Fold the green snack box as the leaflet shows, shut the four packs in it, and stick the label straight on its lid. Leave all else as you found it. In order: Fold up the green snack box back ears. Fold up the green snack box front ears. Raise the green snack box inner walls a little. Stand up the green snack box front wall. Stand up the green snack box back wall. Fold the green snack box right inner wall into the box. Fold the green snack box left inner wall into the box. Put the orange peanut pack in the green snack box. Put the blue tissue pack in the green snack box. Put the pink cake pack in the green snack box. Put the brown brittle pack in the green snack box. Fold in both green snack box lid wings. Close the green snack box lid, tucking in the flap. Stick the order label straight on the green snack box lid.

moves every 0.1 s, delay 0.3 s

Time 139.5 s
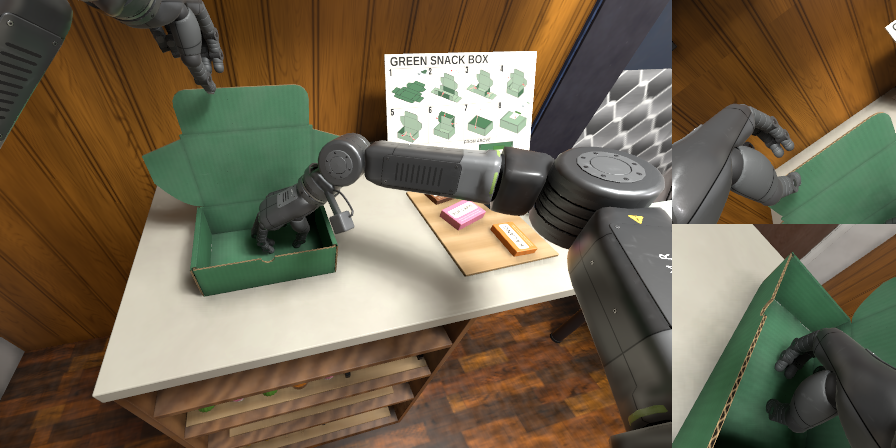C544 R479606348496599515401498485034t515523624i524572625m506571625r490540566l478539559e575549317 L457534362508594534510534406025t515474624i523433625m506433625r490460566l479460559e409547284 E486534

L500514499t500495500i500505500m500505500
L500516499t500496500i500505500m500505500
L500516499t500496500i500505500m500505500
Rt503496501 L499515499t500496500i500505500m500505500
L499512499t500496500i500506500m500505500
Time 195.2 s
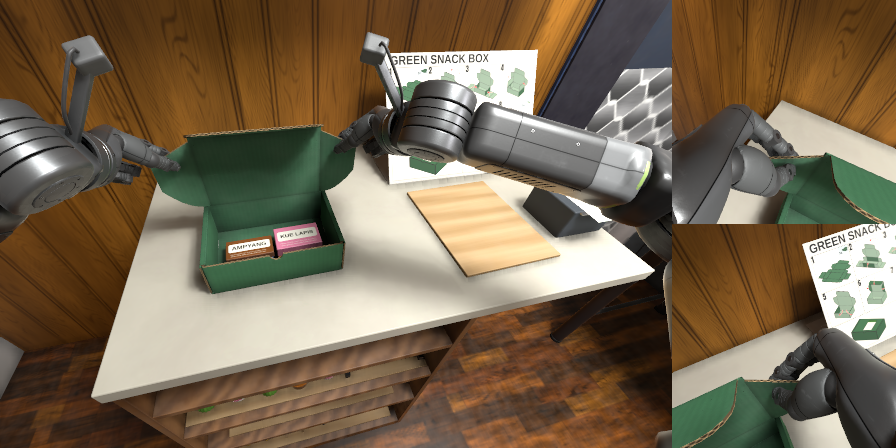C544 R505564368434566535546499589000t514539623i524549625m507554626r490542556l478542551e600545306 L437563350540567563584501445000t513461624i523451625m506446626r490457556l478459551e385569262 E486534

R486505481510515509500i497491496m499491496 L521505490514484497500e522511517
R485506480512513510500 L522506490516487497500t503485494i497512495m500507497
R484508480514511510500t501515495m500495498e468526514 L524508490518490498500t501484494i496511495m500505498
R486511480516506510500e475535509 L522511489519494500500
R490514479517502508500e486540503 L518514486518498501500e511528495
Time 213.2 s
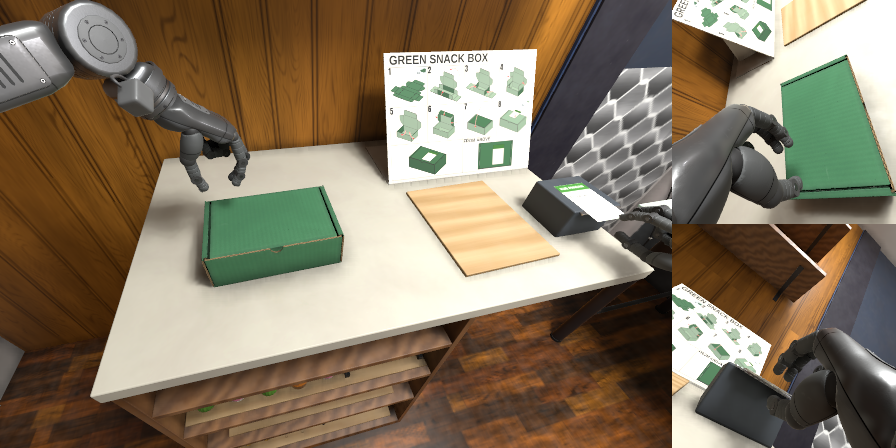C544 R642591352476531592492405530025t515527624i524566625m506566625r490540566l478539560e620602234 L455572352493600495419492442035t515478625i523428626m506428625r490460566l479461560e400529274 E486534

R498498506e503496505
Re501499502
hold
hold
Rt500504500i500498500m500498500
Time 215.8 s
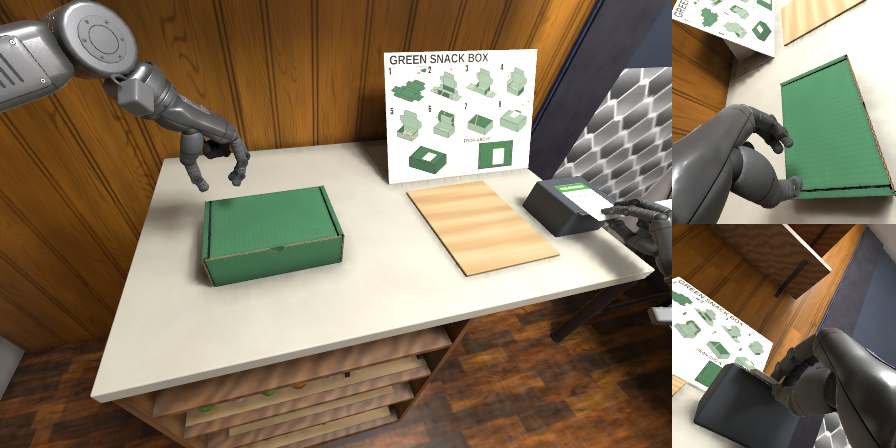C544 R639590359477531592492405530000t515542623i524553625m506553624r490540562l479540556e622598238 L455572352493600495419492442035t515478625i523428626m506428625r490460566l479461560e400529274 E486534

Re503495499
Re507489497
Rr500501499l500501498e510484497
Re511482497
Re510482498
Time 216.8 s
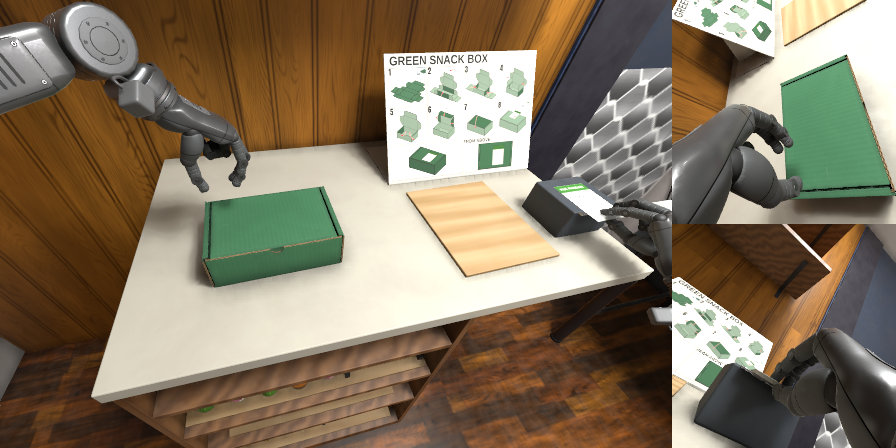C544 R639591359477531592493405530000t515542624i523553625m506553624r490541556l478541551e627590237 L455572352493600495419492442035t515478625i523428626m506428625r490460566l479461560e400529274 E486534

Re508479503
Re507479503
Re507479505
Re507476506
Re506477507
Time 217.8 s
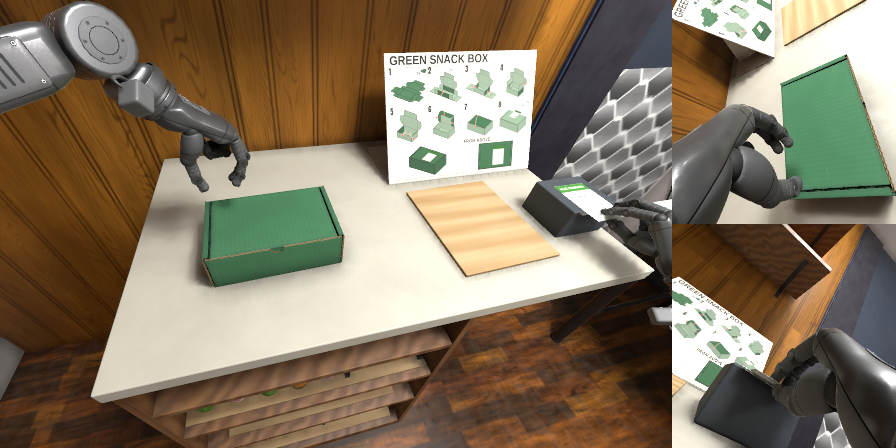C544 R639591359477531592492405531000t515542624i523553625m506553625r490542556l478541551e635570240 L455572352493600495419492442035t515478625i523428626m506428625r490460566l479461560e400529274 E486534

Re501483509
Re501484509
Re501486509
Re501488508
Re500489509 Le500500500
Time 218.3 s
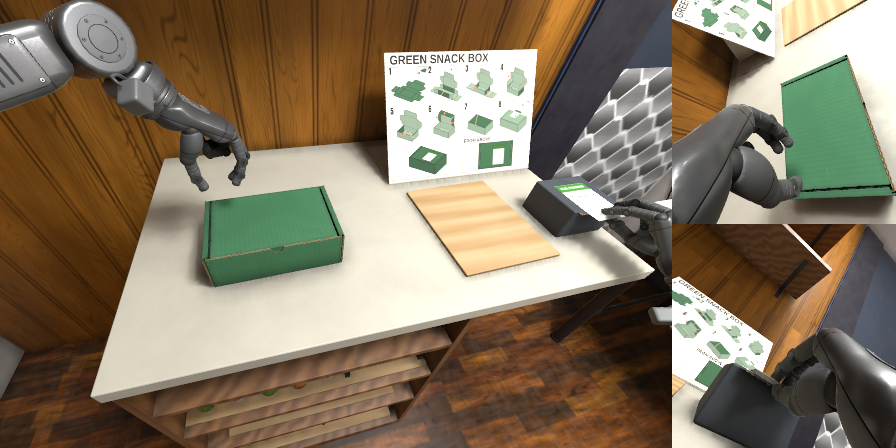C544 R639591359477531592492405531000t515542624i523553625m506553625r490542556l478541551e636561245 L455572352493600495419492442035t515478625i523428626m506428625r490460566l479461560e400529274 E486534

hold
Re499491508 Le499500500
hold
Rt502517493i498488495r500501500
hold
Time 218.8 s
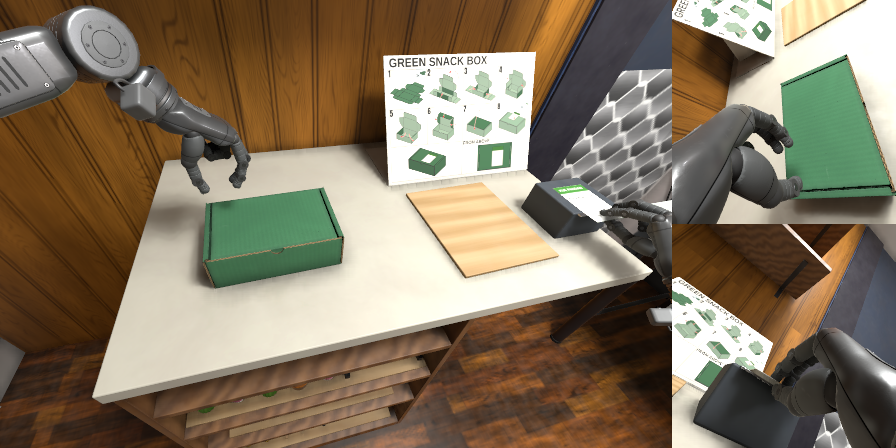C544 R639591359477532592493405531000t515542624i523553625m506553625r490542556l478541551e636556249 L455573352493600495419492442035t515478625i523428626m506428625r490460566l479461560e400529275 E486534

hold
hold
hold
R500495497
R500492495501500500500
R501486491
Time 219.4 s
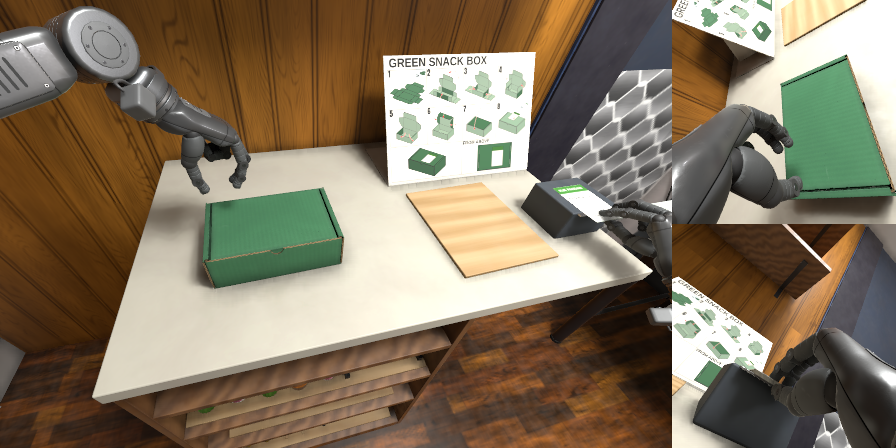C544 R639591359477531592493405531000t515542624i525553625m506553624r490543556l478541551e636554250 L454573352493600495419492442035t515478625i523428626m506428625r490460566l479461560e400529275 E486534

R502480487e499474500 Le500500501
R502471486
R497465488
R484456491
R469460493
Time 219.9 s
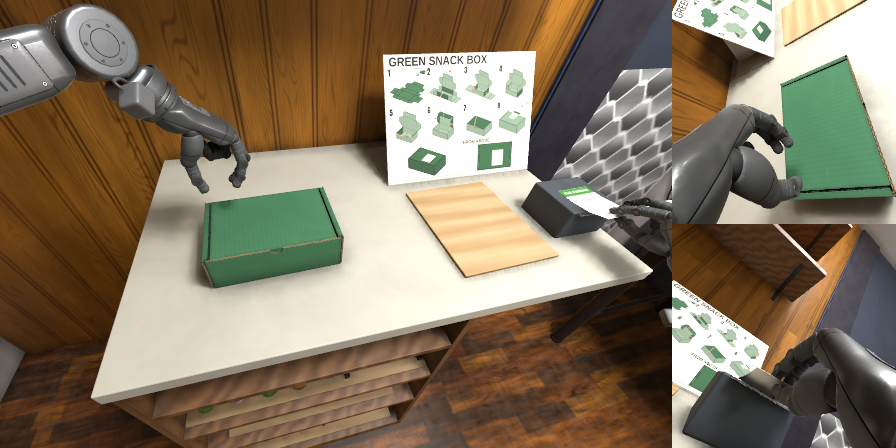C544 R640587356478531592493405530000t515542624i524552625m506553624r490543556l478541551e636552246 L455572352493600495419492442035t515478625i523428626m506428625r490460566l479461560e400529274 E486534

R454476497500499500500 L499499498
R445489500
R441497503
R440499504501499500500
R439498503
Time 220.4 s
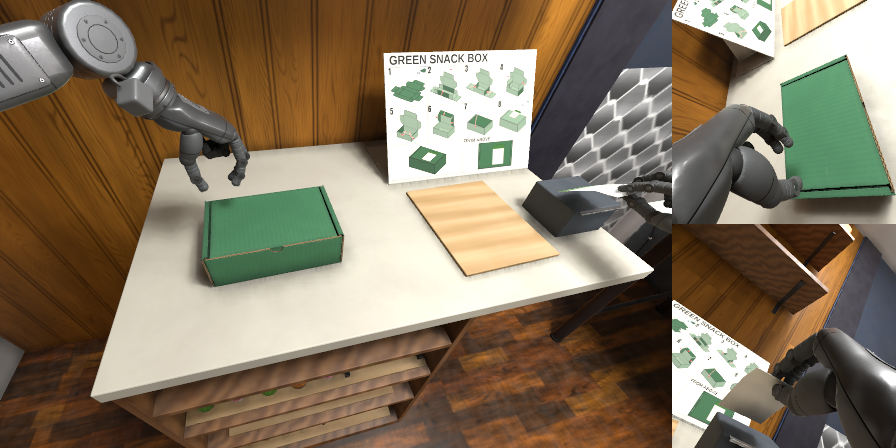C544 R628572353477531592493405530000t515542624i524552625m506553624r490543556l478541551e636540239 L454572352493600495419492442035t515478625i523428626m506428625r490460566l479461560e400529274 E486534

R439498502
R439498502500499500500
R440499503
R441498503
R440498503
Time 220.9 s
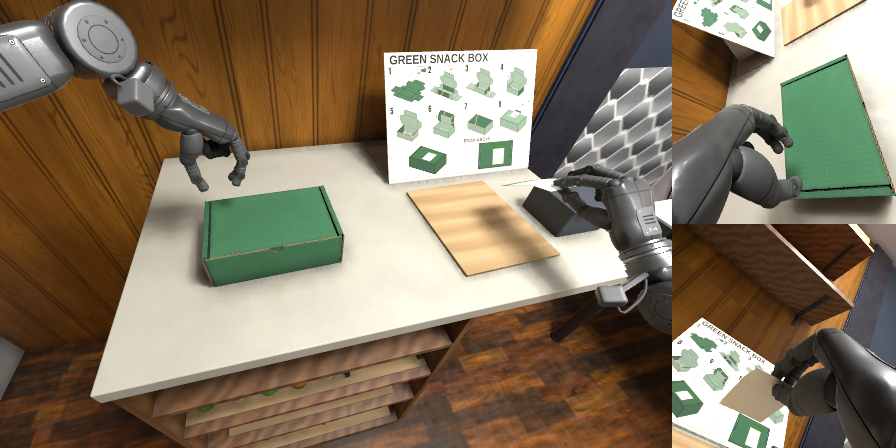C544 R603572355477530592493405529000t515542624i524552625m506553624r490543556l478541551e636542240 L455572352493600495419492442035t515478625i523428626m506428625r490460566l479461560e400529274 E486534

R440498502500499500500
R440499502
R440498502
R440499502
R439498500
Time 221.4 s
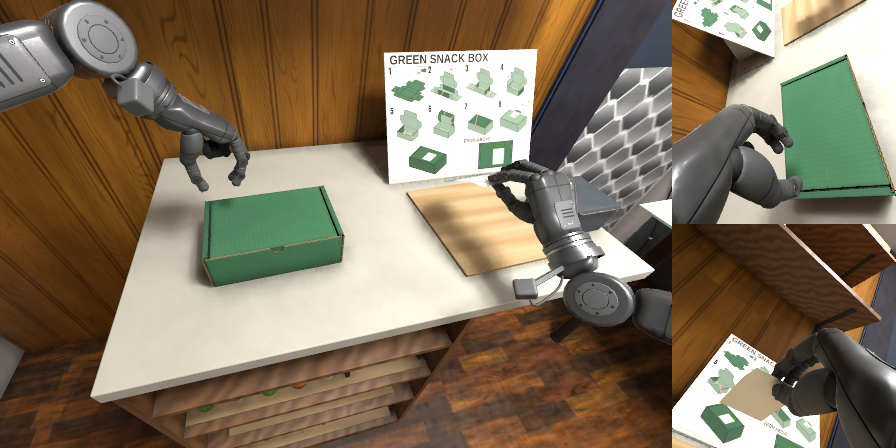C544 R574572357476531592492405530000t515542624i524552625m506553624r490543556l478541551e635549252 L455572352493600495419492442035t515478625i523428626m506428625r490460566l479461560e400529274 E486534

R439499498500499499500e477523548
R439498495
R441498493
R441499489
R441499486
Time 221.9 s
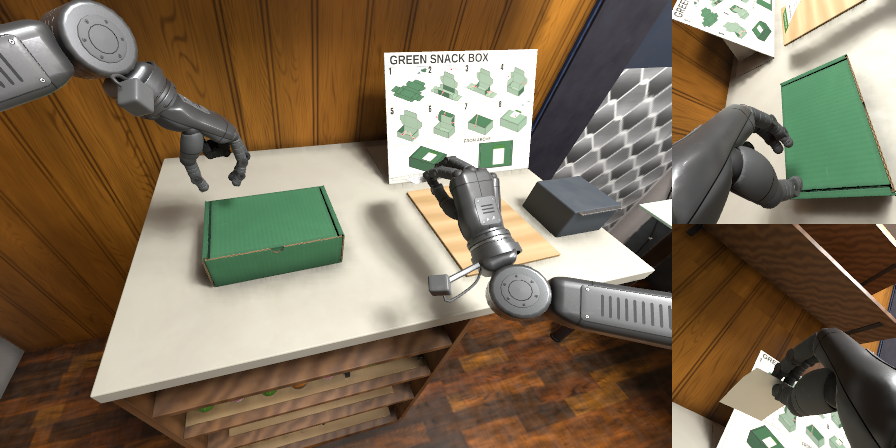C544 R545572357475531592492405530000t515542624i524552625m506553624r490543556l478541551e628561273 L455572352493600495419492442035t515478625i523428626m506428625r490460566l479461560e400528274 E486534

R441499484e453524543
R442499483e448522540
R442499483e444521537
R442500485e441521532
R442501488e439519527
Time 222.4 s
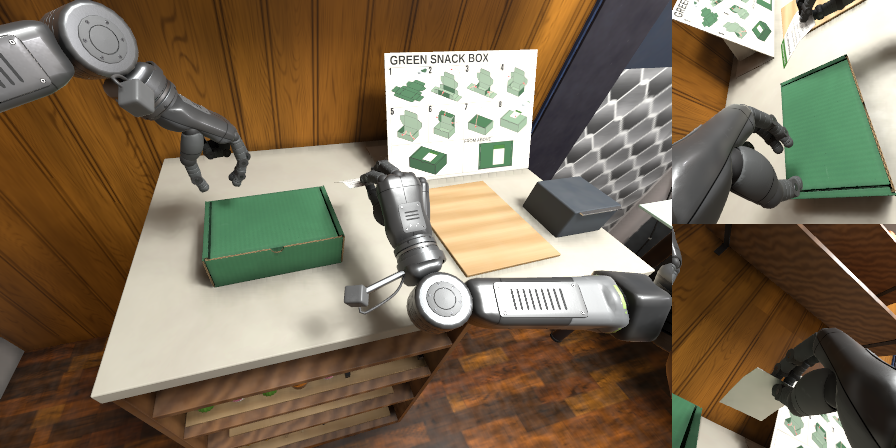C544 R518572353474531591492405530000t515542624i524552625m506553624r490543556l478541551e611572294 L455572352493600495419492442035t515478625i523428626m506428625r490460566l479461560e400528274 E486534

R445501492e441515520
R452502495e449511514
R462502497e460508509
R478501499
hold
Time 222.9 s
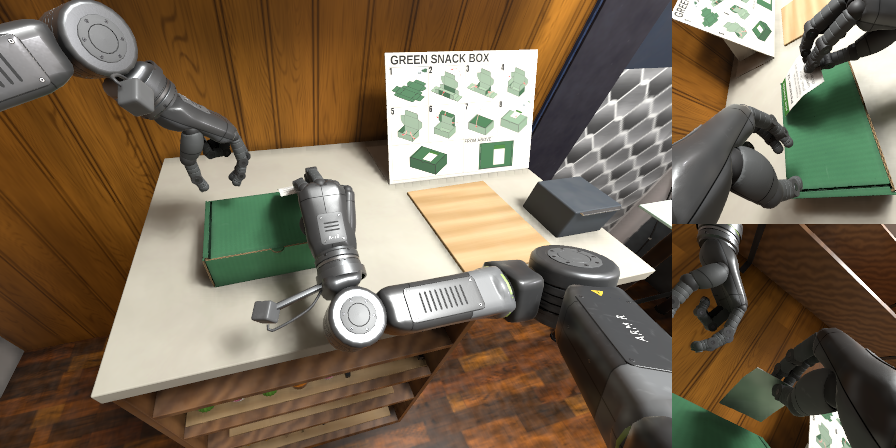C544 R488572347475531592491405530000t515542624i524552625m506553624r490543556l478541551e583581309 L455572351493600495419492442035t515478625i523428626m506428625r490460566l479461560e401528274 E486534

hold
R501499499
hold
R500503498
R502509495
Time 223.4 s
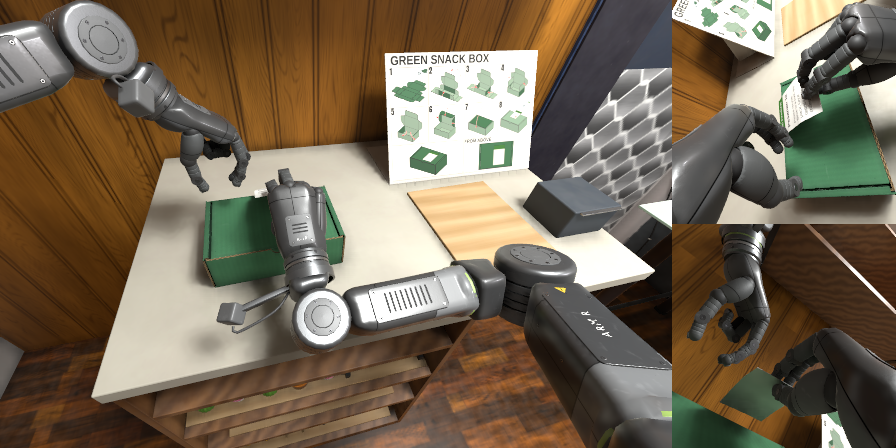C544 R480573346475531592491405530000t515542624i524552625m506553624r490543556l478541551e572583311 L455572351493600495419492442035t515478625i523428626m506428625r490460566l479461560e401528274 E486534

R503514493500500501500
R504515491t503517493i496489495
R503513490
R503512490
R502510490
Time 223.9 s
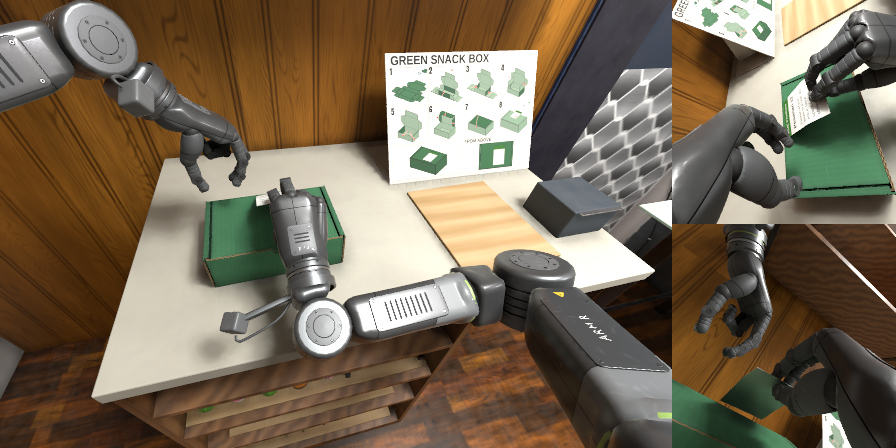C544 R481577345474531591492405530000t515542624i524552625m506553624r490543556l478541551e573585310 L455572351493600495419492442035t515478625i523428626m506428625r490460566l479461560e401528274 E486534

R502510491
R502507493
hold
hold
hold
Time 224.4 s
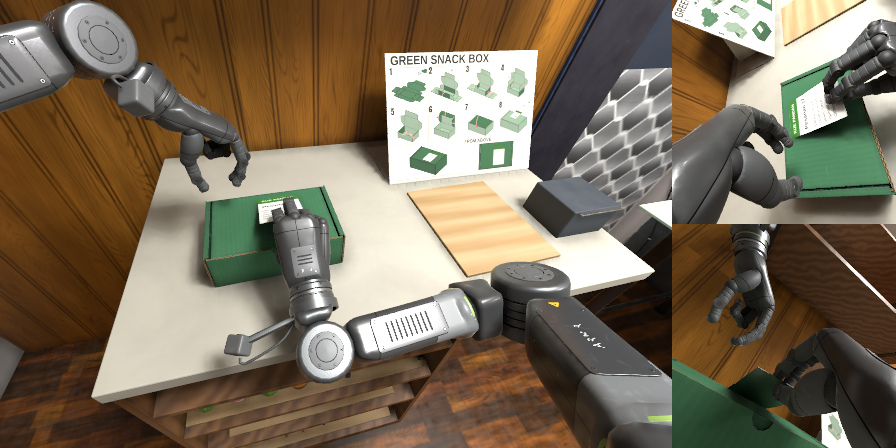C544 R482583341474531592492405530000t515542624i523552625m506553624r490543556l478541551e573589308 L455572351493600495419492442035t515478625i523428626m506428625r490460566l479461560e401528274 E486534

R500499499 L512503503501503499500
L525507507501506498500
L536511511502509497500
L539512513502509496500
L539515513502509496500
L535517511502508497500e526515516
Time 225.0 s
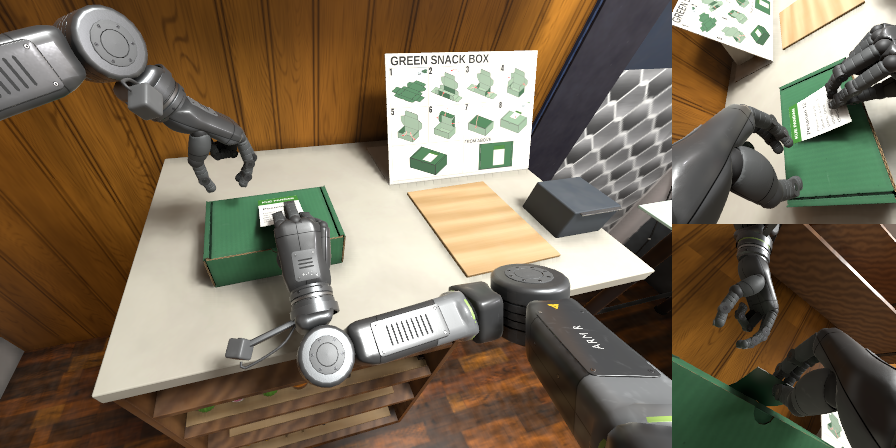C544 R482583340474531592492405530000t515542624i523552625m506553624r490543556l478541551e574590308 L459573353494600496417493445035t515478625i523428626m506428625r490460566l479461560e403530276 E486534

L524521507502506498500e518513511
L513523503
L504521500501501499500
L500516499
L499512499
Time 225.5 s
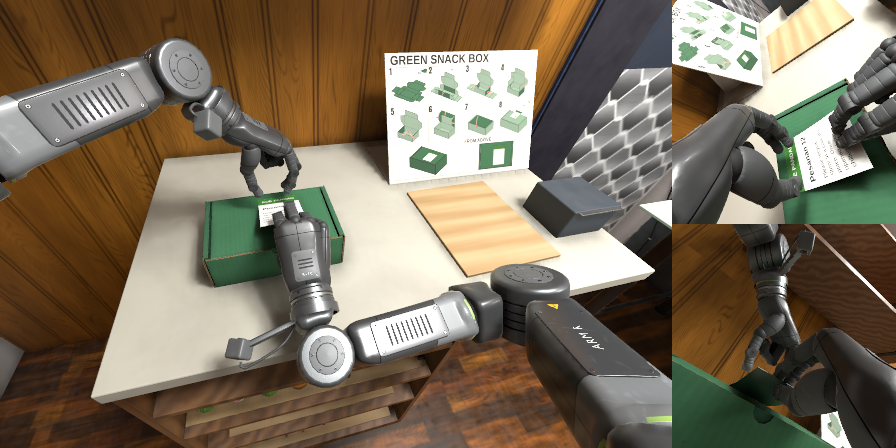C544 R482583340474531592492405530000t515542624i523552625m506553624r490543556l478541551e573590308 L475580358499600499410499456035t515478625i523428626m506428625r490460566l479461560e415537284 E486534

L500510499
L500510499
L499510499i500499500
hold
hold
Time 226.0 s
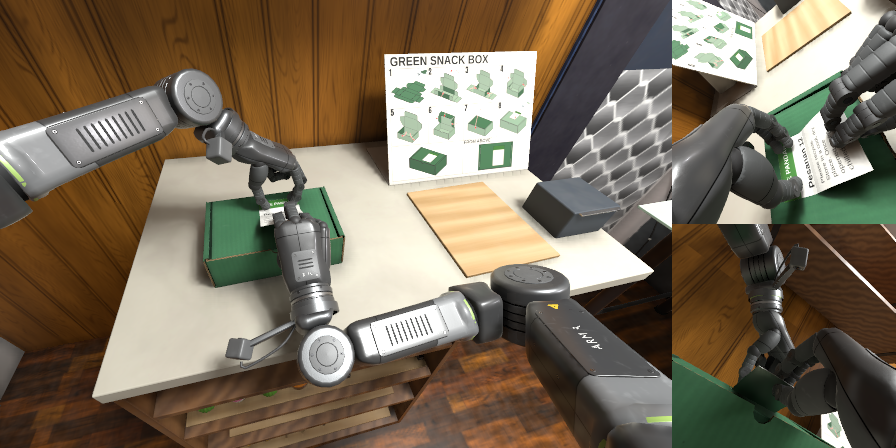C544 R482584341474531592492405530000t515542624i523552625m506553624r490543556l478541551e573590308 L477588360500600500410501457036t515479624i523429626m506428625r490460566l479461560e414541285 E486534

Re499492506 Lt501499500i501498500m500498501
Re496482511
Re494474514
Re492471514 Lm499498501
Re492473512
Li500498500
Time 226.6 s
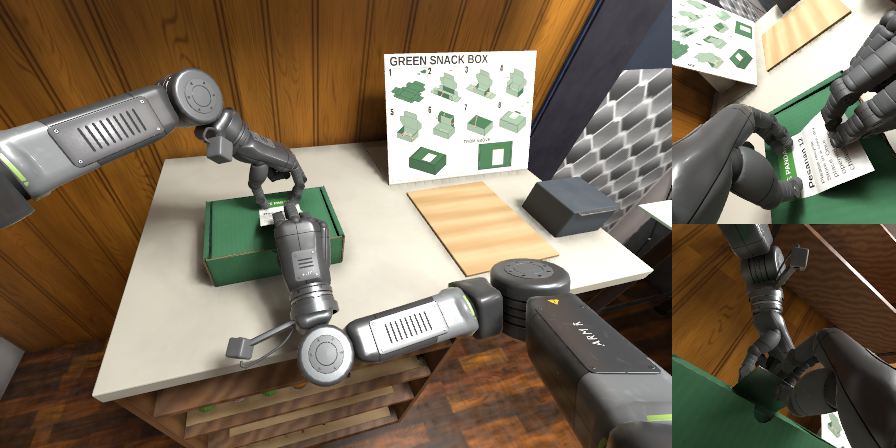C544 R482584341474531592492405530000t515542624i523552625m506553624r490543556l478541551e573587310 L477588360500600500410500457036t515479624i524428625m507428625r490460566l479461560e415541286 E486534

hold
Lm500497501
Lm500497502
hold
Lt501497500i499500500m500499501r500500499
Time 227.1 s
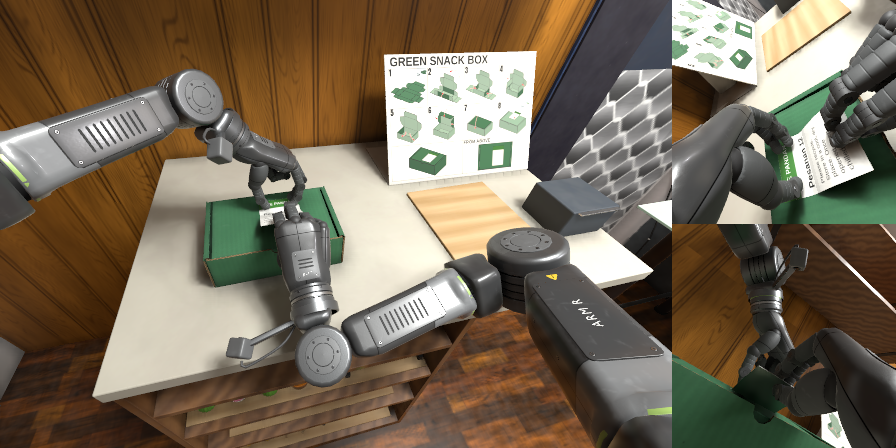C544 R482584341474531592492405530000t515542624i523552625m506553624r490543556l478541551e570578314 L477588360500600500410500457037t515479624i524427625m506428625r490460566l479461560e415541286 E486534

Rt502509497i499493497m500495498 Lt501493499i499503500m500502500r500500498l500500498
Rt500501500i500499500m500499500 Lt501488498i499505499m500504499r500500497
Rt500499500i500501500m500501500e502503499 Lr500500497l501500497
Rt500499500i500502500m500502500 Lt501489498r500500497
Rt500498500i500503500m500503500 Lt500493499i500501500r500500497l501499497
Rt501498500i500503500m500503500 Lt500496500i500500501m500499501r500500497
Rt501494500i500506500m500505500r500498502l500499502 Lt500498500i501499501m500498501r499500497l500500498
